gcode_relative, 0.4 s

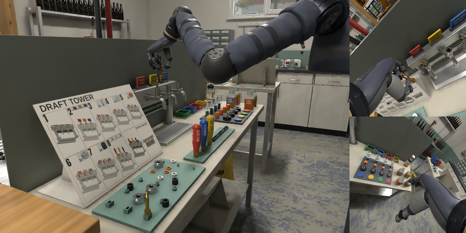R 420 -379 1226, 0 0 -100, 100 0 0, 96, tips 15 -12 123, 21 106 124, 4 106 125, -13 107 122, -28 104 102. L 546 423 1134, 0 0 -100, -92 -39 0, 0, tips 18 -35 106, 19 -54 108, 7 -44 65, -10 -42 58, -22 -41 52. Base. Camera -282 1059 1233, 73 -63 -26, -65 -76 0

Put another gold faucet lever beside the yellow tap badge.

T2 G91 G1 X62.3 Y-71.0 Z17.0
T2 M100 (thumb) 0.9 0.1 -0.2
T2 M100 (ring) -0.9 -0.9 -0.9
